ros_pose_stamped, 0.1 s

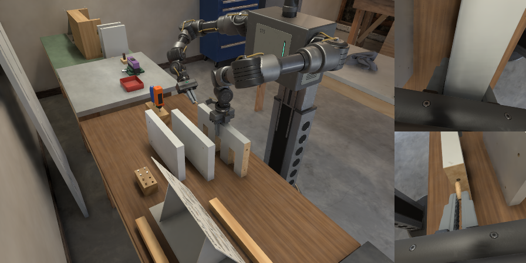R 394 -237 187, 0 82 -57, 100 0 -1, 6. L 394 11 140, 0 0 -100, -100 0 0, 35. Base. Camera 1056 888 937, -42 -69 -59, -85 52 -1
right_pose: {position: {x: 0.3945, y: -0.2373, z: 0.1868}, orientation: {x: -0.629, y: -0.625, z: -0.326, w: 0.329}}
right_gripper: {position: 0.0061}
left_pose: {position: {x: 0.3943, y: 0.0114, z: 0.1398}, orientation: {x: -0.706, y: 0.708, z: -0.001, w: 0.001}}
left_gripper: {position: 0.0349}
base: {forward: 0.0000, left: 0.0000, turn_left: 0.000}

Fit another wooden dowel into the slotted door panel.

right_pose: {position: {x: 0.3933, y: -0.2270, z: 0.1687}, orientation: {x: -0.630, y: -0.626, z: -0.326, w: 0.325}}
right_gripper: {position: 0.0000}
left_pose: {position: {x: 0.3937, y: 0.0119, z: 0.1397}, orientation: {x: -0.706, y: 0.708, z: -0.001, w: 0.000}}
left_gripper: {position: 0.0004}
base: {forward: -0.0001, left: 0.0000, turn_left: 0.000}
